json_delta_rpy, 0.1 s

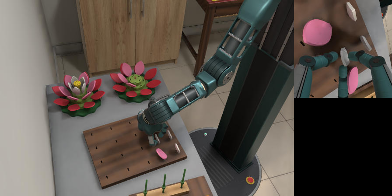R 466 -33 73, -24 5 -97, -30 95 12, 25, tips 0 -21 153, 18 10 153, -18 10 152. Base. Camera 913 504 1057, -40 -55 -74, -83 56 3

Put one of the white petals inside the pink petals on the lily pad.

{"arm": {"grip": 0.10, "index": {"index_x": -0.3, "index_y": -0.2, "index_z": -0.9}}}
